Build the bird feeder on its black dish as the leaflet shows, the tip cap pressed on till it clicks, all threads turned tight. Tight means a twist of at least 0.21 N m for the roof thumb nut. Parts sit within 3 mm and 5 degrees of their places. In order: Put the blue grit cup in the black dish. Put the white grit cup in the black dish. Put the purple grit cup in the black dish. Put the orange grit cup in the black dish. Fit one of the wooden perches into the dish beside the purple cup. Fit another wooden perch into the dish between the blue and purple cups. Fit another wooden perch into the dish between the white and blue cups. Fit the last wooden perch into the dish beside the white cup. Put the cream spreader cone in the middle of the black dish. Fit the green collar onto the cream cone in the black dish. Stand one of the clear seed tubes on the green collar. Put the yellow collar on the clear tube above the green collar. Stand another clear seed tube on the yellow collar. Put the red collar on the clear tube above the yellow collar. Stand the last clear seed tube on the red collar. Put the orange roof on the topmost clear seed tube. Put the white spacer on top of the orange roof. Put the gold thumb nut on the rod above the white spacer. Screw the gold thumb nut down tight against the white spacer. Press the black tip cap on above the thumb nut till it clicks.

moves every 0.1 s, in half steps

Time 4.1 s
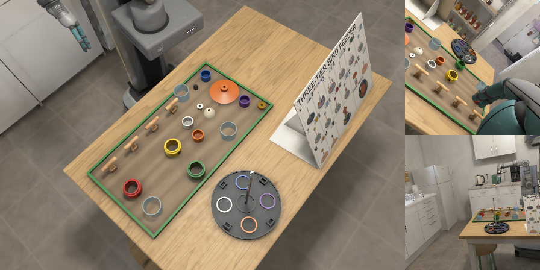C562 R395673429500600500563500423081t513490603i518589604m503590605e428626505

R502500499
Rm500499500
Ri498500500m500484499
Ri496500500m500463488
Ri496500500m501453468
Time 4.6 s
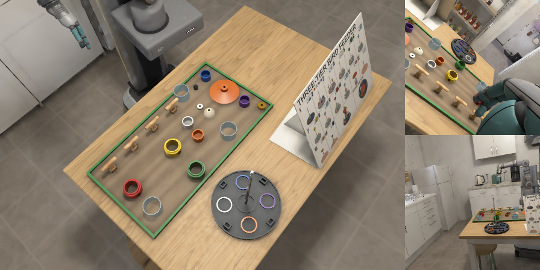C562 R395673429500600500563500423073t513490603i515589604m503561599e428626505

Ri497500500m502465463
Rm501485474
hold
Rm500499495
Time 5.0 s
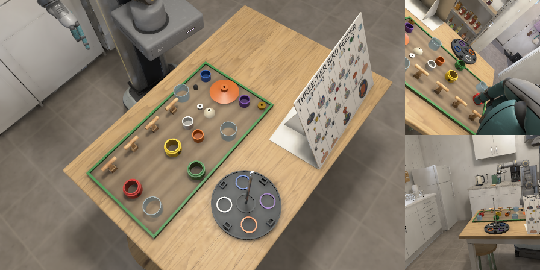C562 R395673429500600500563500423060t513490603i513589604m505537566e428626505

Rm500500496
R525494487503508501500t500506501i500495501
R567484471507520500500t500511501i500489501
R609480457512532499500t500508501i500492501
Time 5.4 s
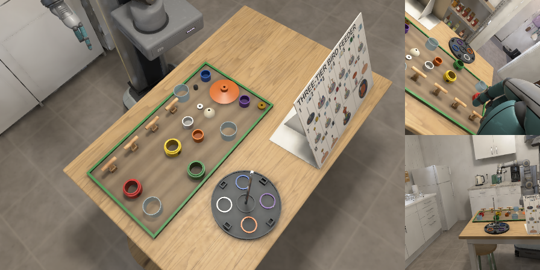C562 R401672426500600502559502419049t513497604i513580605m505537563e429626507

R632486453516538499500t500505500i500494500
R645494453516540499500t500501500i500498500
R647502457515542497500t500510501i500490501m500500498
R651504462514542495500t500503500i500498500m501500500
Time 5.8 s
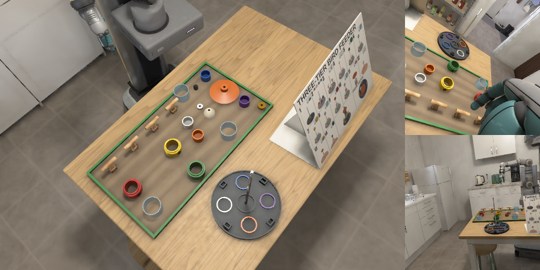C562 R423671420502599511540509409039t513504605i513573606m505537562e433626511

R650506465513542494500t500507500i500492500m500500499
R651508469513542494500t501515499i501485499m500500497
R652508473513542494500t500498500i500503500m500500501
R654508477513542491500m500500501
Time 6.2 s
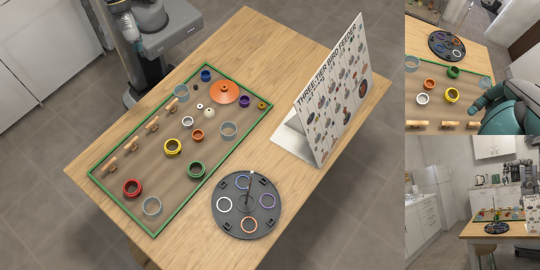C562 R447672415508598518518516403030t513509605i513569606m505537561e435626510

R653508479513542491500m500500502
R652510485512542489500
R652510488512542489500
R652510492511542488500
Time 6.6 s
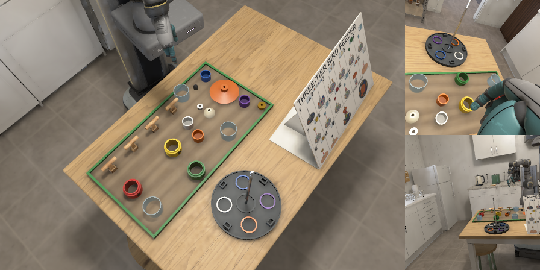C562 R472673413517596522497523403040t513503605i513575606m505537562e435626503

R653508497511542488500
R654508501508542487500
R652510505508542487500
R651510508507544485500
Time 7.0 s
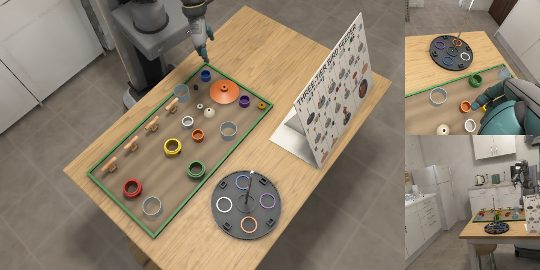C562 R497675414528593522477529407040t513503605i513575606m505537562e437628491

R652510512507544485500e550536417
R651510518507544485500
R651510522506542484500
R647512527506542484500
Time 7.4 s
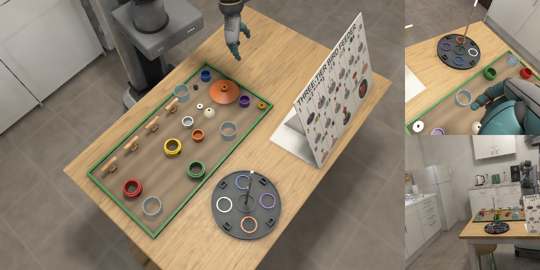C562 R521676416540590518458535416040t513503605i513575606m505537562e446634478

R646516533505542482500
R617516529503534486500
R574512519
hold
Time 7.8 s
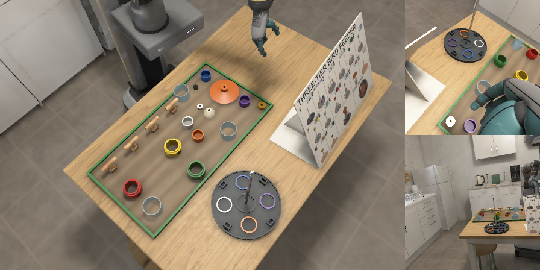C562 R539678421548587512447540425040t513503605i513575606m505537562e461643474

R509500503501504497500
hold
hold
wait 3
R498498497
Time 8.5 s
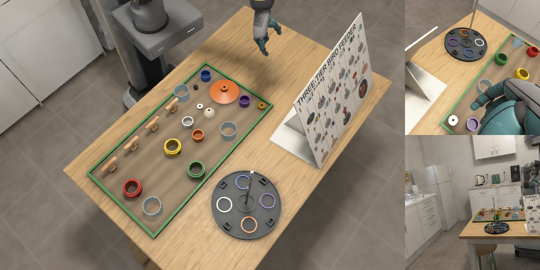C562 R540678421549586511446540426040t513503605i513575606m505537562e462643474

hold
R498498497
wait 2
R497498499
R497488499e499492498
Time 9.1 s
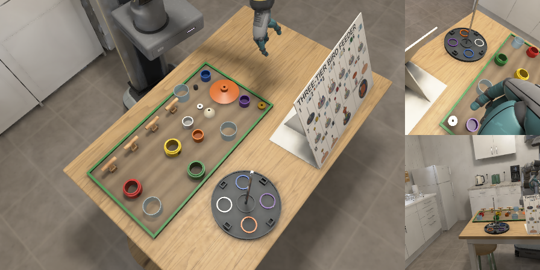C562 R540678421549586511446540426040t513503605i513575606m505537562e462644474

R499472498e499476498
R499454498e501460497
R500438500e504450499
R500432500e504448499
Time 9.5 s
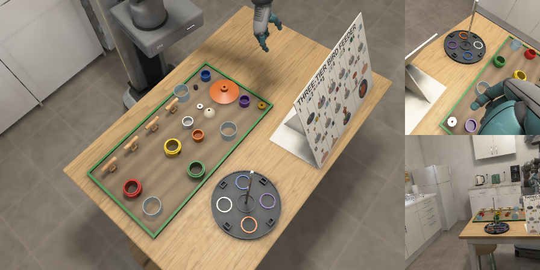C562 R540672421549586511446540426040t513503605i513575606m505537562e462639474

R500436500e503446501
R499440498e503446501
R499446498e500444500
R499446498e500444500
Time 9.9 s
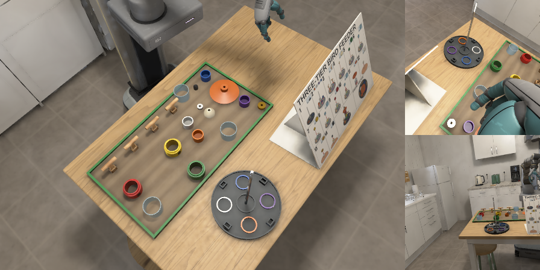C562 R540662421549586511446540426040t513503605i513575606m505537562e462630474

R499452498e497442499
R499466498e494450499
hold
hold
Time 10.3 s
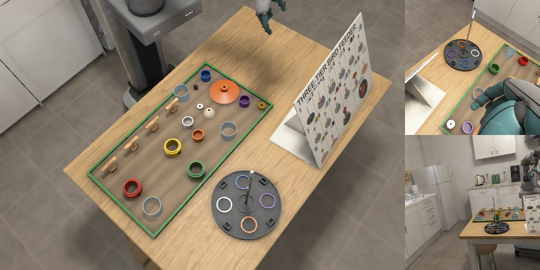C562 R540656420549586511446540426040t513503605i513575606m505537562e462622474

hold
hold
B501500501
B510498508
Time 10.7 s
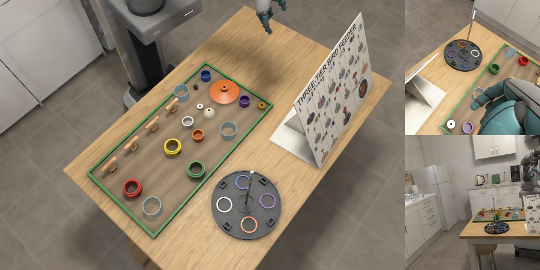C562 R540656421549586511447540426040t513503605i513575606m505537562e462622474

B525495520
B540492531
B549490539
B553489543
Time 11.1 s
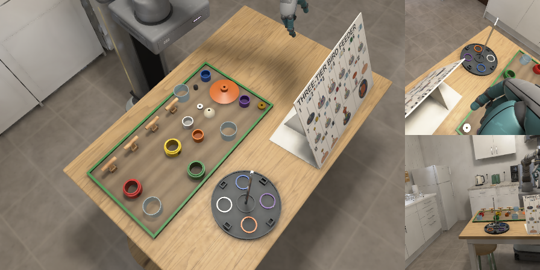C562 R557656417548586516454540421040t513503605i513575606m505537562e472622464

B551490541
B543491534
B530494523
B514497511
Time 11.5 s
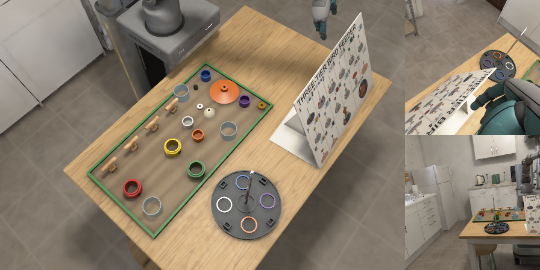C562 R574657414546586520461540417040t513503605i513575606m505537562e486622453

hold
hold
R497498499
hold
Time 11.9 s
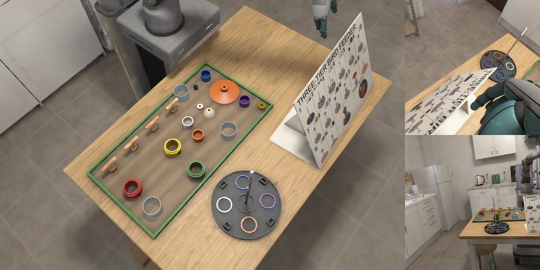C562 R574656415546586520461540417040t513503605i513575606m505537562e487622453

hold
hold
R465516512500500510500t500501500i500498500
R430536526502498520500t500503500i500496500
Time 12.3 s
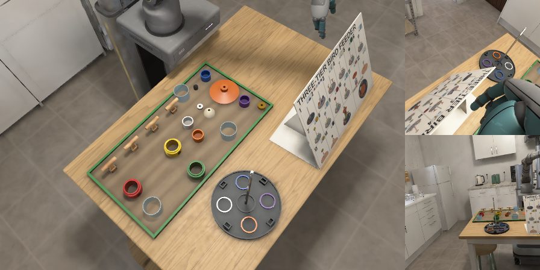C562 R571657416544587520460539417039t513503605i513574606m505537562e486621453

R401558536500498529500
R392572538503496532500t500503500i500496500
R391584539502498535500t500503500
R392588538502498535500
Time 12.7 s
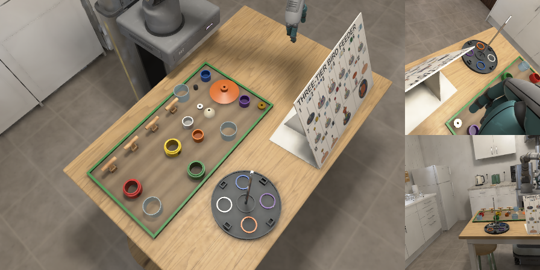C562 R554669422529593521455532417034t513507605i513570606m505537562e476613457

R394592539502498535500t500499500
R395592538502496535500t500505500i500493500m500500499
R395592538503496537500t500501500i499500500m500499500
R394592536503496537500t500504500i500497500m500500499
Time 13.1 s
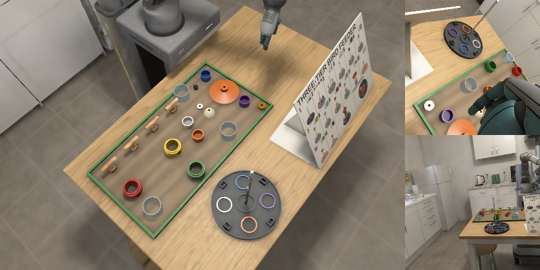C562 R537684428510597522452524416030t513509605i513567606m505536562e471609462

R394592536502498535500t500500499i500504500m500500501
R395592538504498534500
R395592538504498534500t500499500e498500497
R395594538504498534500e504506488
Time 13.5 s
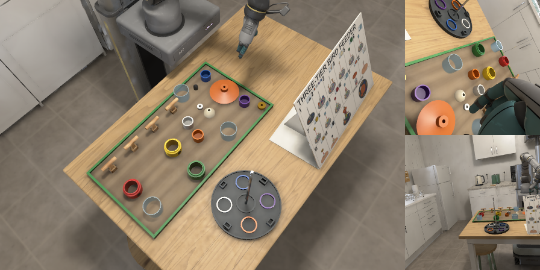C562 R520699434492597524449516416031t513509604i513570606m505536563e469608464

R395594538502496535500
R395594538504496534500
R396594540504496534500
R397594537504498534500
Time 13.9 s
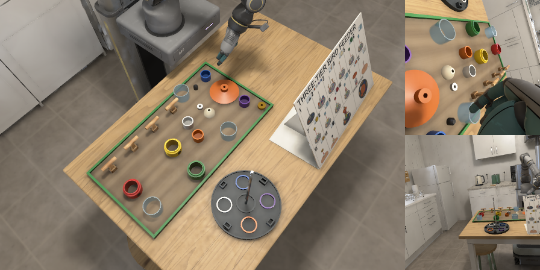C562 R502714441473593525448508415031t513509605i513570606m505536563e472610461

R398596539504498534500
R406592536503496532500
R430566526501498523500
R460536513
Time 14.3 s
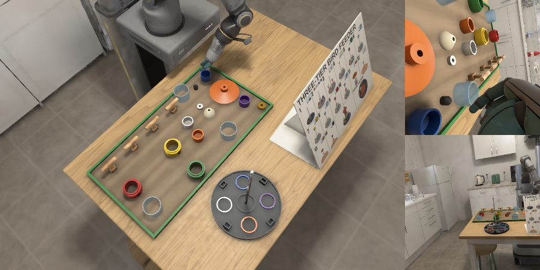C562 R488727446458587525449501414031t513509605i513570606m505536563e480616454

R483514504
R496504501501500502500
hold
hold
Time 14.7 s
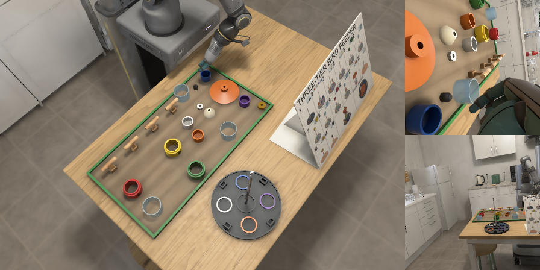C562 R487728446457587526448500414031t513509605i513570606m505536563e481617454

R501528497
R502556496e537544465
R502574496
R501574497
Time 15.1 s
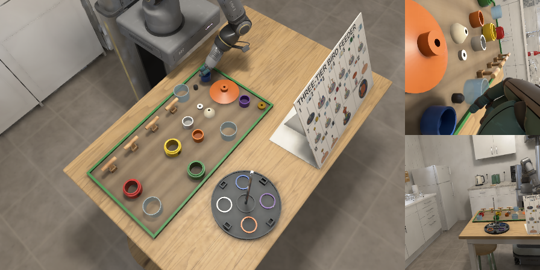C562 R487737446457586526448500414031t513509605i513570606m505536563e485622450

R499558498
R500542500
hold
hold
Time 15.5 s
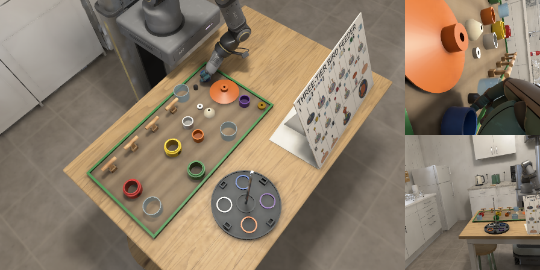C562 R487743446457587526449500414031t513509605i513570606m505536563e490629447

hold
R499500498
R499500498
hold
Rt500505500i500496500
hold
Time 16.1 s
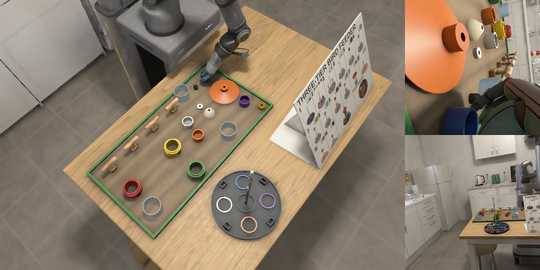C562 R487743446457587526448500414028t513511605i513568606m505536563e490629447

Rt500505500i500496500
Rt500504500i500495500
Rt500504500i500494500
Rt500504500i500494500
Rt500503499i500496499m500500499
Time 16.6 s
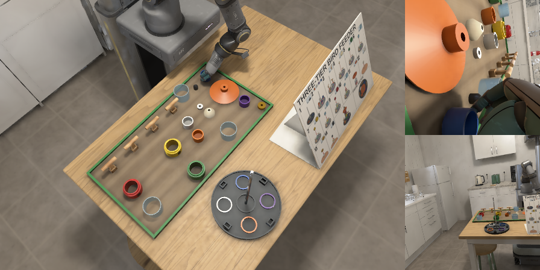C562 R487743446457587526448500414022t513515605i513563606m505536563e490629447

Rt500507498i501493498m500500497
R500494500t500508498i501492498
R499482498t500509499i501492499m500500497
R500466478500494500500m500500497
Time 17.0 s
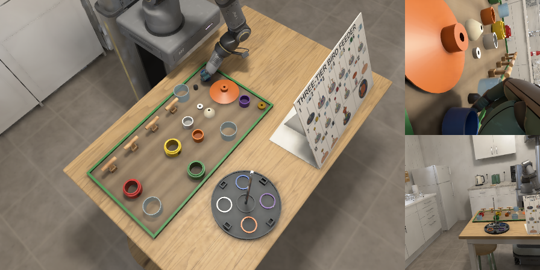C562 R487743446457587526449500414021t513515604i513562605m505537560e490628447

R500448444500486500500
R503442408500476500500m500500497
R506446382500468500500
R513458367500464500500e458478492
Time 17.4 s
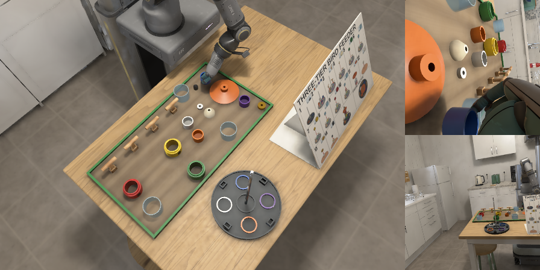C562 R488735434455587522458501409021t513516604i513563605m505537556e483622448

R518468361498460501500t501508499m500500498e465490485
R525474359498460501500
R529478359498458501500
R533482358498458501500m500501498
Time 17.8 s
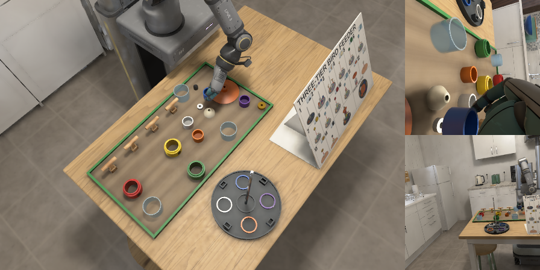C562 R491730412451587511478500402021t513516604i513563605m505537555e479621446

R539488359500458500500
R542490360499458498500
R546494362499458498500
R551496363499458498500
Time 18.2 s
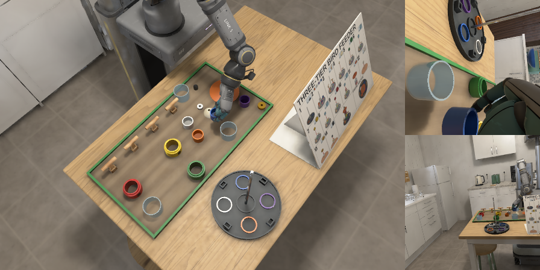C562 R498728390450586501500501400022t513516604i513563605m505538553e478624441

R555500365499458498500
R558506365499458498500e502552453
R559510367497458499500e502560450
R560516369497458499500
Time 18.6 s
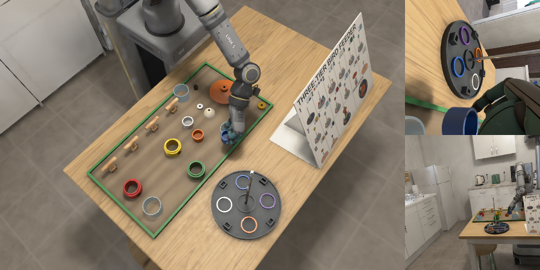C562 R507728368451586489522501403022t513516604i513563605m505538553e478632434

R561522370499458498500
R555534372499460498500
R546550373499466498500
R531552396499474498500
